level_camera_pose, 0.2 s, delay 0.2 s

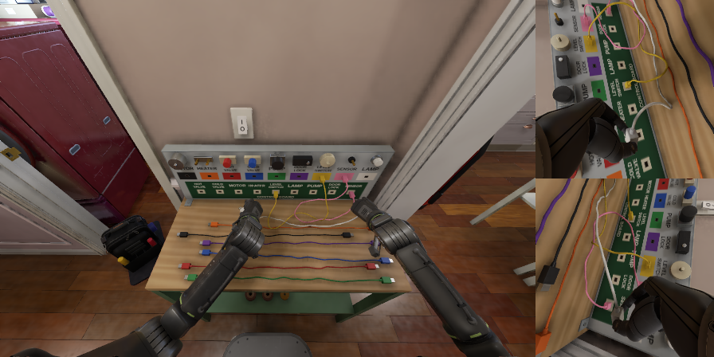R 342 530 371, 57 62 54, -67 -1 74, 6, tips 13 26 104, 13 52 105, 6 38 53, -9 35 48, -18 35 43. L -81 538 370, -57 62 53, -68 1 -74, 6, tips 12 -25 104, 13 -51 106, 5 -38 53, -8 -35 47, -18 -35 43. Base. Head 0 45. Camera 1463, 0 71 71, 100 0 0
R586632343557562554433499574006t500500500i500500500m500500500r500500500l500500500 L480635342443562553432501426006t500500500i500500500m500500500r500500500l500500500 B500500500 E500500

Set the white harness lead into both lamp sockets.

R594626347536561571411499546000t501512496i502489496l501499501 L508634346464561571411501454000t501486496i502513496 E501501
